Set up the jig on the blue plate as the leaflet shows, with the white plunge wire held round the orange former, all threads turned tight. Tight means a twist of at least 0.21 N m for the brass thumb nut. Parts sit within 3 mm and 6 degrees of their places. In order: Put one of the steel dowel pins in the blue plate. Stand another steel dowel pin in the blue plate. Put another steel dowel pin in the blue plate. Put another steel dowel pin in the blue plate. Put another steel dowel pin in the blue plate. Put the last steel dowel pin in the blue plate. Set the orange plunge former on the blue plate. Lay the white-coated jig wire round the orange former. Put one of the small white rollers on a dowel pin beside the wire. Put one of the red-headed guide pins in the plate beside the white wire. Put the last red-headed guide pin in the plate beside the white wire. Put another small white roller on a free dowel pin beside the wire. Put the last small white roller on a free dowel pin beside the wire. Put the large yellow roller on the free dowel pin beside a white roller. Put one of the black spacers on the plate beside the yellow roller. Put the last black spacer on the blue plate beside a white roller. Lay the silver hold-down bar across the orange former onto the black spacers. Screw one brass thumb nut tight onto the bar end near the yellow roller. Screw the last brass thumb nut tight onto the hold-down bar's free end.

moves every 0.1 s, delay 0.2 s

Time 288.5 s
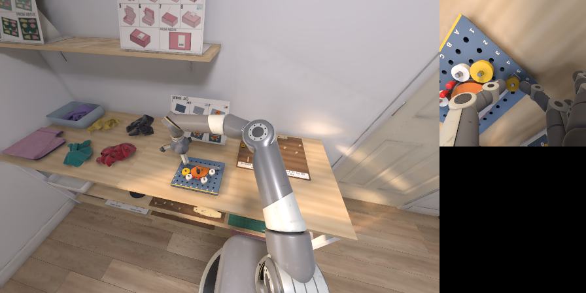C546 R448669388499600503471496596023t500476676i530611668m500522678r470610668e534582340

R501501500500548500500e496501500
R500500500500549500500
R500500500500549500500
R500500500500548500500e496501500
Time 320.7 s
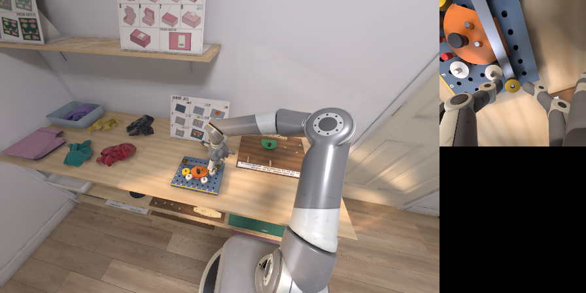C546 R499670376502600504542496591036t500470676i530620662m500529679r470623658e574562325

R501500500500453500500e509507502
R500500500500454500500m500499500r500501499
R500500500500454500500
R500500500500454500500e507507502
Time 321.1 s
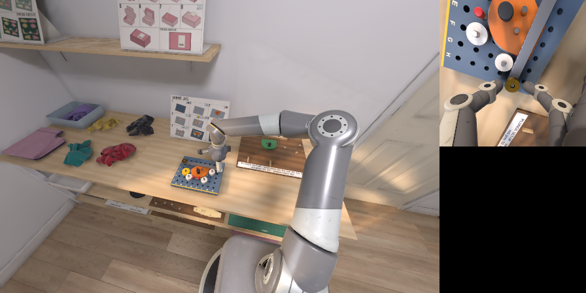C546 R499670376499600504462496592036t500469676i530624657m500529679r470623658e578565325

R500500500500454500500r500502498
R500500500500453500500e505508503
R500499500500453500500
R501500500500454500500
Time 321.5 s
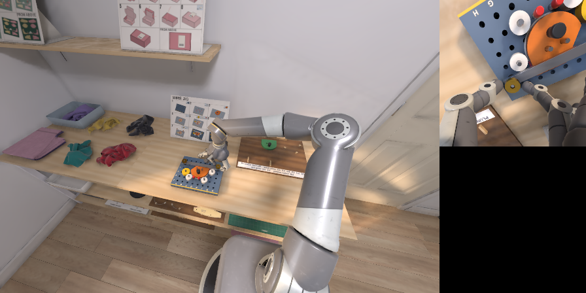C546 R498670376497600503415496552035t500469676i530624657m500528679r470623659e580568326

R500500500500454500500e502506503
R500500500500454499500
R500500501500454499500e500506504
R500500500500454500500
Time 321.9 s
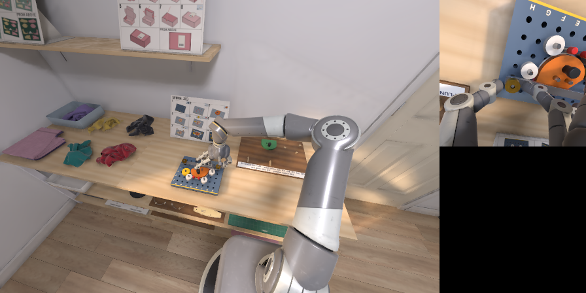C546 R499670376496600499403496474035t500469676i530624657m500528679r470623659e581570327

R500500500500454500500
R500500500500454500500e498504503
R500500500500453500500t500506500m500494500r500502498
R500500501500453500500
